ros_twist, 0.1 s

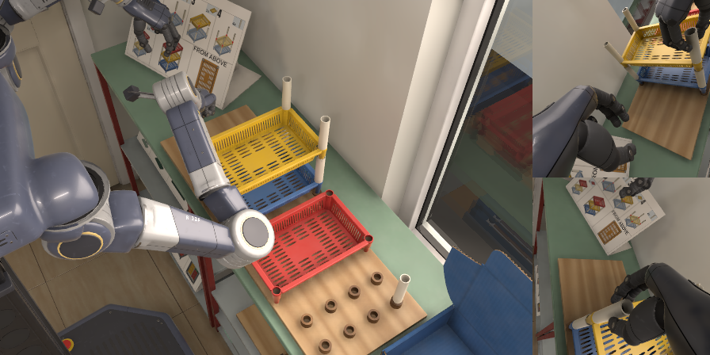R 418 59 268, 0 -1 -100, 69 73 -1, 16, tips 15 29 124, 25 61 125, 7 60 125, -10 43 56, -22 42 51. L 458 281 327, 0 0 -100, -73 68 0, 32, tips 15 -23 124, 24 -70 125, 6 -70 125, -10 -40 66, -22 -39 59. Base. Camera 37 -785 1215, 36 51 -78, 82 -57 0

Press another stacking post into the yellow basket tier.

right_twist: {linear: {x: -0.001, y: -0.006, z: 0.026}, angular: {x: 0.00, y: 0.00, z: 0.00}}
right_gripper: {position: 0.021}
right_thumb: {thumb_x: -0.001, thumb_y: -0.020, thumb_z: 0.000}
right_index: {index_x: 0.004, index_y: 0.024, index_z: -0.002}
right_middle: {middle_x: 0.003, middle_y: 0.016, middle_z: 0.001}
right_ring: {ring_x: 0.000, ring_y: 0.000, ring_z: 0.000}
right_little: {little_x: 0.000, little_y: 0.000, little_z: 0.000}
left_twist: {linear: {x: 0.000, y: 0.000, z: 0.000}, angular: {x: 0.00, y: 0.00, z: 0.00}}
left_gripper: {position: 0.032}
left_thumb: {thumb_x: 0.000, thumb_y: 0.000, thumb_z: 0.000}
left_index: {index_x: 0.000, index_y: 0.000, index_z: 0.000}
left_middle: {middle_x: 0.000, middle_y: 0.000, middle_z: 0.000}
left_ring: {ring_x: 0.000, ring_y: 0.000, ring_z: 0.000}
left_little: {little_x: 0.000, little_y: 0.000, little_z: 0.000}
cmd_vel: {linear: {x: 0.000, y: 0.000}, angular: {z: 0.00}}
